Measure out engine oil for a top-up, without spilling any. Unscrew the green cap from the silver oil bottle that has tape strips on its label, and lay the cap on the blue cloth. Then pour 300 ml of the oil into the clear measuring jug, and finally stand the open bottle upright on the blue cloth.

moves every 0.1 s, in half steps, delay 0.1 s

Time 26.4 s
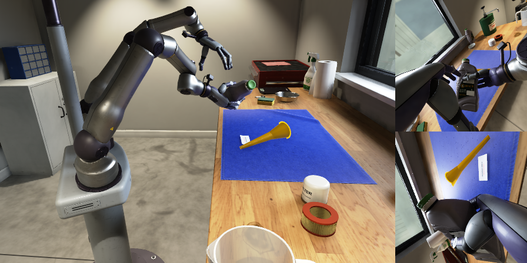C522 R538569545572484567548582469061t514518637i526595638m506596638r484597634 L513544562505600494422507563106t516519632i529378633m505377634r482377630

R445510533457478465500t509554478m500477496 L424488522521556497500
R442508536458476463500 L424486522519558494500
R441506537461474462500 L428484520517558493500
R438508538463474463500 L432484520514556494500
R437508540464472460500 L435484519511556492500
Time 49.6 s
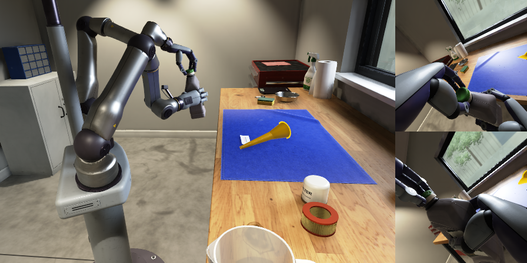C522 R491577572508513599598480495062t519515637i526594638m506593638r484593634 L488548572525597504429521433034t516473636i525423638m506423638r486428634

L503496504473396495500
L501496503473396495500
L499498502477404497500
L500498500479414496500
L500498500485438499500
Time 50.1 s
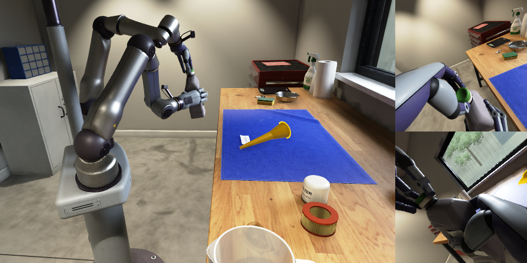C522 R491578572508513599598481495062t519515637i526594638m506593638r484593634 L488547573526596505518500402034t516473636i525424638m506423638r486428634

L498500499493470501500
L500502500497492501500
hold
hold
R500498500 L498498499
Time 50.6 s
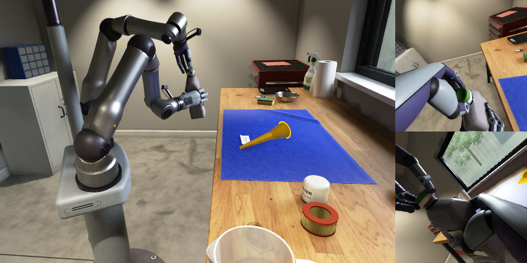C522 R491578572508513599598481495062t519515637i526594638m505593638r484593634 L488547573525597505525498403034t516473636i525423638m506423638r486428634

R500502500 L496496498
R501504498 L496492500
R503504499 L496488500
R505502494501504498500 L495482497
R510502485503506499500 L495478497t503484497i499510498m500505498
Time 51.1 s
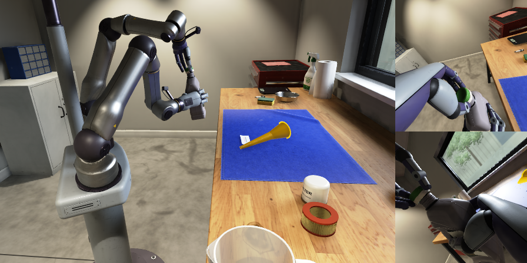C522 R492579572509513599598480494062t519515637i526594638m505593638r484593634 L487544573525597505525498403034t517473636i525423638m505423638r486428634

R516498468504512500500 L495474497t502485497
R524494452504518500500 L499474497499502502500
R531486435506524501500 L513488493501508503500
R536484420508532502500 L525506490501512503500
R540480406510536503500 L533520488500516504500
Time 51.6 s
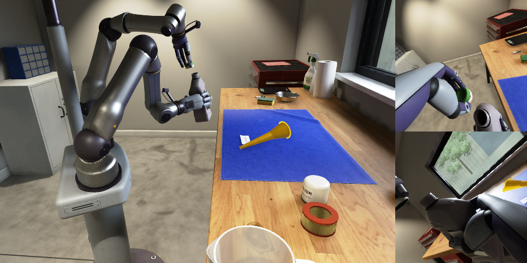C522 R500577556528508596595482474062t519515637i526594638m506593638r484593634 L489541571524597503520499402034t518474637i525423638m506423637r486428634

R542480398510538503500 L537528489500516504500
R543480392512540504500 L540532487500516504500
R540480393511540505500 L539530488501516503500
R539480392511540505500 L539532488501518503500
R533480394509538504500 L538532488501518503500t501483496i499511497
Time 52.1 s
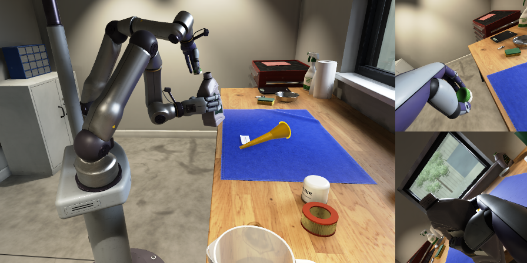C522 R512572526560501580579490440062t518515637i526593638m506593638r484593634 L500549567520598500504499400034t518474637i525423638m505423637r486428634

R532482393508538506500 L539532488500516504500t501484497i499510498
R530480392510538507500 L538532488500516504500
R527480388509536509500 L538534488501516503500
R523480388507536508500 L538534488501516503500
R522482386507536508500 L539534488500518504500
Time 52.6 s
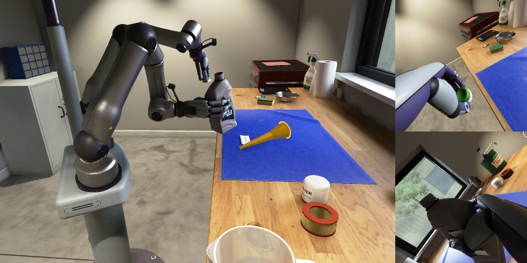C522 R521567495584501555555500416062t518515637i526593638m506593638r484593634 L510558564515599498488500401034t517474637i525423638m505423637r486428634

R519482386506536510500 L539534488501518503500
R515480386505534512500 L538534488501516503500
R511480389505532512500t506563473i497460490m500475494r501491499 L535534488501516503500
R510482386505532512500 L536534487503518504500
R507482387505532512500 L535536488503518504500
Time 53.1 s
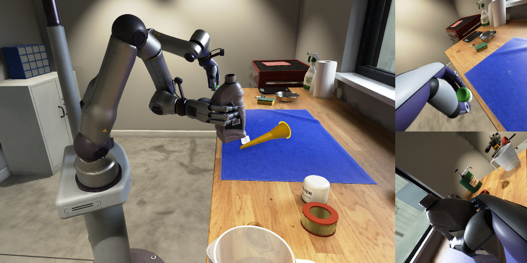C522 R525563462596508526525509404062t517514637i526593638m506593638r484594634 L520568560511599497472500404034t517474637i525423638m506423637r486428634

R502482385503532513500r501491499 L538536488501518503500
R497480386503530513500 L535536488501516503500
R496482384502528514500 L536536487503516504500t500485496
R493482385502526514500r501491499 L535536488503518504500
R489484385501526516500 L535538488501518503500
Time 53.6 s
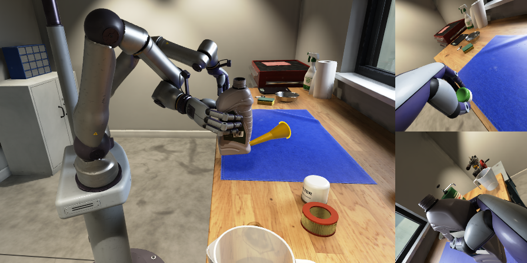C522 R525559426598522497494514401062t516514637i526593638m506593638r484594634 L531580557506600498455500411034t516474637i525423638m506423637r486428634

R484486385501526516500 L535538488501518503500
R482488388501524516500 L533536488501518503500
R480486389500522518500 L533536488503516504500
R476486387498522517500 L533538488503516504500
R473490388498522517500 L533538488501518503500
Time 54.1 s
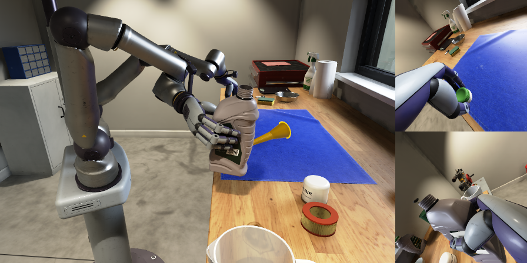C522 R520557396591535479473511404062t516514637i526593638m505594638r484595634 L539589553502600499442500419034t516474637i525423638m505423637r486428634

R469490388497520519500 L529536492502516501500
R467490387497518519500 L524536492502512501500
R464492388499518520500 L517534493502508501500t503485496
R462494389498516521500 L512534495502506501500
R458494392496514521500 L505530498500504500500
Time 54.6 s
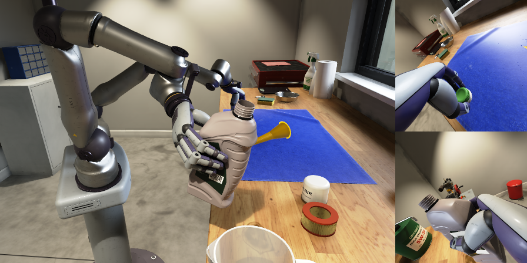C522 R510557364579550464457504410062t516514637i526593638m505593638r484595634 L545599551500600500433500425034t516474636i525423638m506423637r486428634

R456494393496514521500 L503528499
R453496393496514521500 L500522500
R454500396497512523500 L500518500
R456514422501508530500 L499514502
R461528449505506534500 L500514500
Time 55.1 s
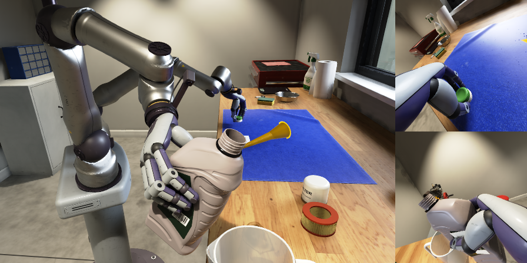C522 R496560335560567456448491415062t516514637i526592638m506593638r484594634 L545605551500600500433500426034t517474636i525423638m506423637r486428634

R472528479508504533500 L500512500
R484522496507502530500 L500512500
R491514504506500523500 L500508500
R495506502504500513500 L500506500
hold
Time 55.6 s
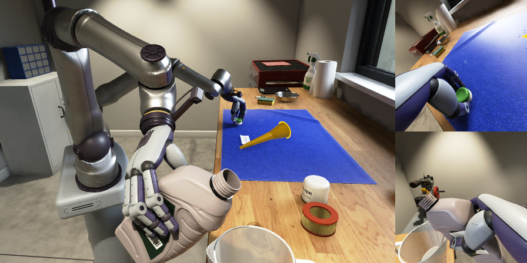C522 R492566334545580460450486415062t516514637i526592638m505593638r484594634 L545607551500600500433500426034t517474636i525423638m506423637r486428634

R499496502501500503500m500475494
hold
R499496502
hold
L500502500
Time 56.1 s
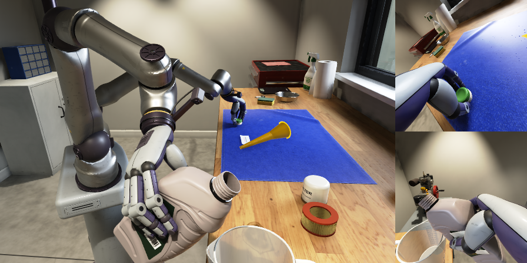C522 R492566334544580460450486415062t516514637i526592638m506593638r484594634 L545608551500600500433500426034t517474636i525423638m506423637r486428634

L500506500
L500510500
L500510500
L500512500
L500512500
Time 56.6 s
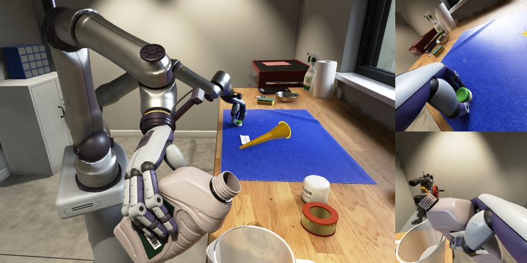C522 R492566334545580460450486415062t516514637i526592638m506593638r484594634 L545610551500600500433500426034t517474636i525423638m506423637r486428634

L500512500
L499512502t501484496i499511497m500505499r500501500
L500500500t501480495i499513497m500506499
hold
hold
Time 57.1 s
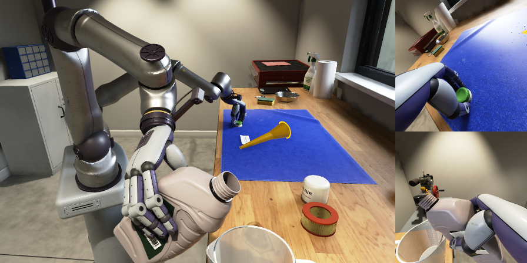C522 R492566334545580460450486415062t516514637i526592638m505593638r484594634 L546610551500600500433500426034t516474636i525423638m505423638r486429634

L499500502i499513497
hold
hold
hold
L500500500500498500500t502482496i499512497m500505498r500499500
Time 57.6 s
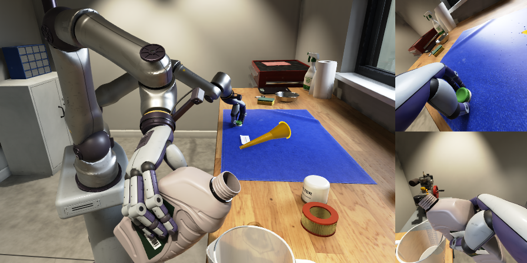C522 R492566334545580460450486415062t516514637i526592638m506593638r484594634 L545610551500600500433500426034t516474636i525423638m505423638r486429634

L500500500500496500500t501494499i500501499m500497500r499490501
L500500500500496500500t501512501i501487500m500486500r499485501
L499498502500494500500t501520501i502481500m500482501r498480500
L500496500500494500500t500523500i502481500m500484500r499485499
L501494498500496500500t500513500i501490500r499488499
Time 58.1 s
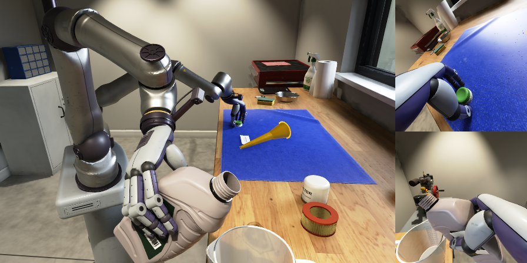C522 R492566334545580460450486415062t516514637i526592638m505593638r484594634 L545610551500600500436500423068t517491637i526406638m505406638r485409635

L500490500t500504500i500497500
L499480502
L498460504500502496500t500499500
L499440506499500493500
L496430516496484482500
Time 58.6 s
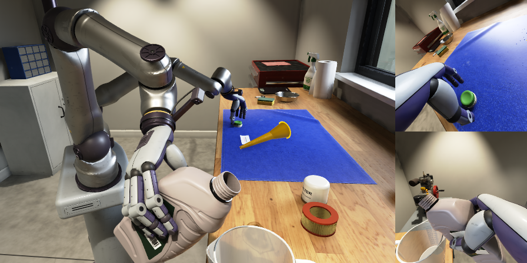C522 R492566334545580460450486415062t516514637i526592638m506593638r484594634 L545601552503600500437502422075t516495637i527403638m505403638r484403634

L494428526494468472500
L493428532494458468500
L494438530492454467500
L494442530493454465500
L495446529494458468500
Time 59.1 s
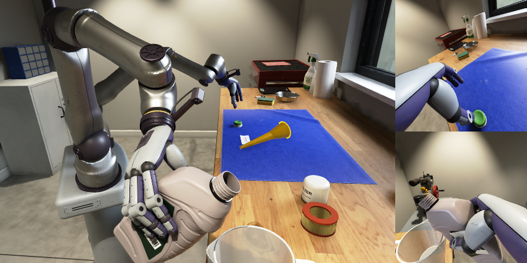C522 R492566334545580460450486415062t516514637i526592638m505593638r484594634 L545582560533594500473510404075t516494637i527403638m505403638r484403634

L497456523496464473500
L497464519496472478500
L498476513496480485500
L498486508499488493500
L499496502499496497500
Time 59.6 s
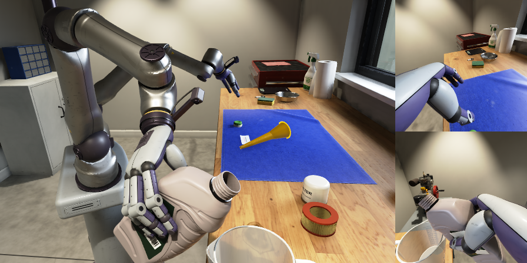C522 R492566334545580460450486415062t516514637i526592638m505593638r484594634 L545573564549587506498509400075t516494637i527403638m506403638r484403634

L499498502
hold
hold
R495506515504502509500 L500500500
R492514525509504518500
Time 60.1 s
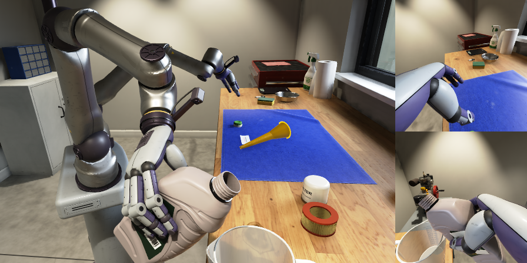C522 R491567335542582461450485415062t516514637i526592638m505593638r484594634 L545573565549587506498508400075t516494637i527403638m505403638r484403634

R492512521509504522500
R491506509509502522500
R494498504507500521500
R495492502506500523500
R495490502506500523500
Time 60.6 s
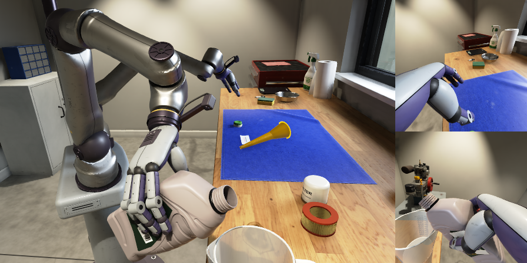C522 R488569338525591467451482415062t517514637i526592638m505593638r484594634 L545573565549587506498508400075t516494637i527403638m505403638r484403634

R495490502507500521500
R496490503505500516500
R497492501504500513500r501491499
R497494501504500511500
R500494500504500511500
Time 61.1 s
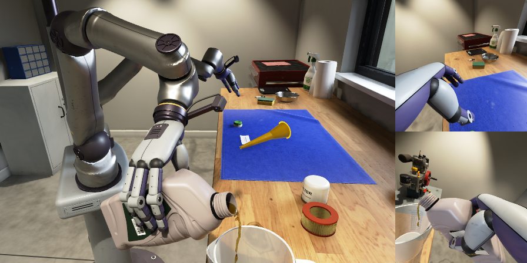C522 R487568339512595471454479414062t518514637i526592638m505593638r484593634 L545573565549587506498508400075t516494637i527403638m506403638r484403634

R499492502504500511500t506564472m500475494
R499492502502500510500
R499492502502500510500
R500494500503500513500
R500494500504500511500
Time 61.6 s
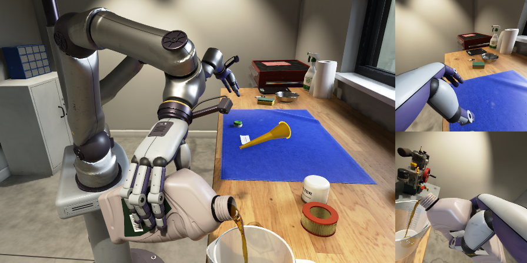C522 R487567339502596474456477413062t518514637i526592638m505592638r484593634 L545573565549587506498508400075t516494637i527403638m506403638r484403634

R500494500504500511500
R500492500504500511500
R501494503504500511500
hold
hold
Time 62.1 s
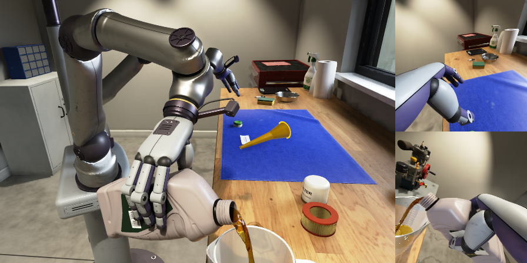C522 R487567339496597476458477412062t518514637i526592638m506592638r484593634 L545573565549587506498508400075t516494637i527403638m505403638r484403634

hold
hold
hold
R500494500
R500494500501500503500
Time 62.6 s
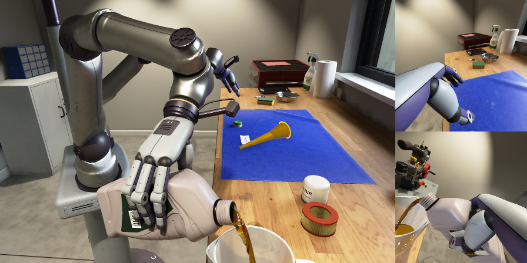C522 R487567339496597476458477412062t518514637i526592638m505592638r484593634 L545573565549587506498508400075t516494637i527403638m505403638r484403634

hold
R500496500500500504500
hold
R500496500502500505500
hold
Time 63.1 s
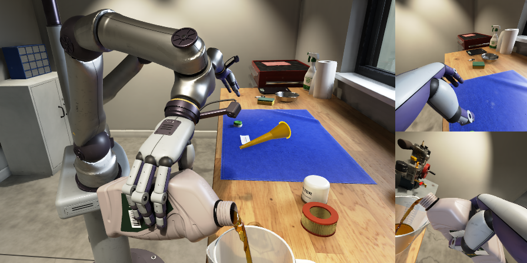C522 R486567339493597477458476412062t518514637i526592638m506592638r484593634 L545573565549587506498508400075t516494637i527403638m505403638r484403634

hold
R499494502501500503500
hold
R500494500500500504500
hold
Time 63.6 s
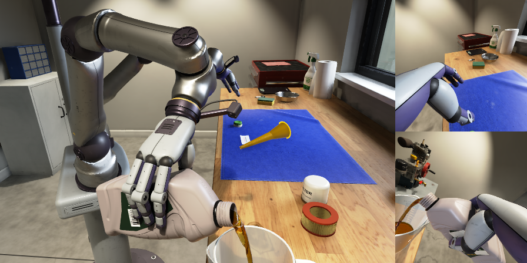C522 R486566339492597477459476412062t518514637i526592638m506592638r484593634 L545573565549587506498508400075t516494637i527403638m506403638r484403634

R502496501503500504500
R502496501503500504500
R500496500
hold
hold
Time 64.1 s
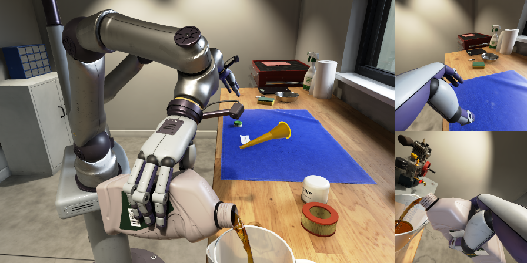C522 R486567339491597478459476412062t518514637i526592638m505592638r484593634 L545573565549587506498508400075t516494637i527403638m505403638r484403634

hold
hold
hold
hold
hold
